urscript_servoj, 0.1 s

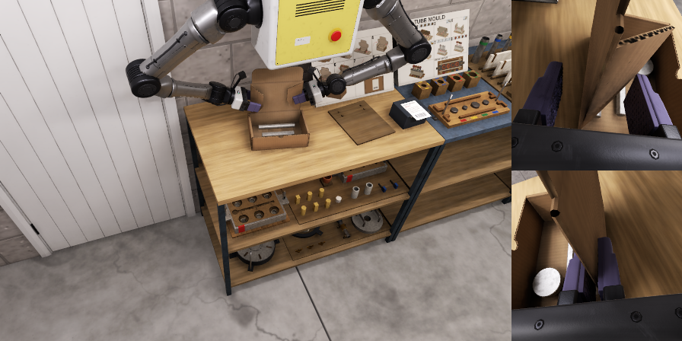R joints -4 51 -76 119 26 2 -19, 121 -64 139, 19 92 -34, 98 -21 0, 7. L joints 17 55 -86 115 123 -25 -111, 154 103 137, -20 -91 -36, -98 21 0, 62. Torso joints 756. Base. Camera -1050 548 1153, 62 -23 -75, -34 -94 1
servoj([-0.0752, 0.8964, -1.3327, 2.0827, 0.4584, 0.0356, -0.3320]) # right
rq_move(235) # right
servoj([0.2933, 0.9646, -1.4961, 2.0000, 2.1511, -0.4339, -1.9357]) # left
rq_move(87) # left
set_torso([0.756])
set_base([0.000, 0.000, 0.0000])

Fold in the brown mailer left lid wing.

servoj([-0.0832, 0.8927, -1.3238, 2.0828, 0.4574, 0.0306, -0.3340]) # right
rq_move(255) # right
servoj([0.2753, 0.9536, -1.4820, 1.9963, 2.1640, -0.4239, -1.9489]) # left
rq_move(195) # left
set_base([0.000, 0.000, 0.0002])
